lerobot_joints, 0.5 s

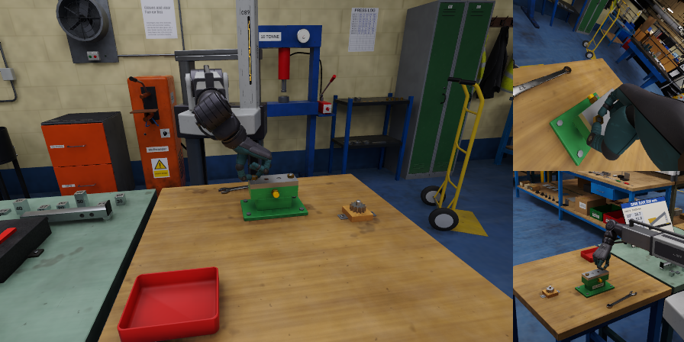R joints -19 87 180 35 -98 -106, 596 296 96, 1 0 -100, -60 80 -1, 0, tips 18 33 105, 19 61 104, 7 33 70, -8 28 65, -17 31 57. Torso joints 709. Base. Camera 1295 414 394, -92 -15 -36, -15 99 -2
{"j1.pos": -19.1, "j2.pos": 87.3, "j3.pos": 179.6, "j4.pos": 35.2, "j5.pos": -97.9, "j6.pos": -106.0, "grip.pos": 0, "thumb_x.pos": 17.8, "thumb_y.pos": 32.8, "thumb_z.pos": 104.6, "index_x.pos": 18.5, "index_y.pos": 60.6, "index_z.pos": 104.1, "middle_x.pos": 7.1, "middle_y.pos": 32.7, "middle_z.pos": 69.9, "ring_x.pos": -8.1, "ring_y.pos": 28.3, "ring_z.pos": 64.6, "little_x.pos": -17.2, "little_y.pos": 30.6, "little_z.pos": 56.7, "t1.pos": 708.8, "forward.pos": 0.0, "left.pos": 0.0, "turn_left.pos": 0.0}

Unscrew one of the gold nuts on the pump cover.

{"j1.pos": -22.2, "j2.pos": 87.4, "j3.pos": 225.4, "j4.pos": 27.8, "j5.pos": -112.7, "j6.pos": -128.8, "grip.pos": 0, "thumb_x.pos": 18.2, "thumb_y.pos": 38.9, "thumb_z.pos": 101.4, "index_x.pos": 19.7, "index_y.pos": 55.0, "index_z.pos": 101.7, "middle_x.pos": 7.1, "middle_y.pos": 32.9, "middle_z.pos": 69.9, "ring_x.pos": -8.3, "ring_y.pos": 28.4, "ring_z.pos": 62.8, "little_x.pos": -16.7, "little_y.pos": 30.6, "little_z.pos": 57.5, "t1.pos": 708.7, "forward.pos": 0.0, "left.pos": 0.0, "turn_left.pos": 0.0}
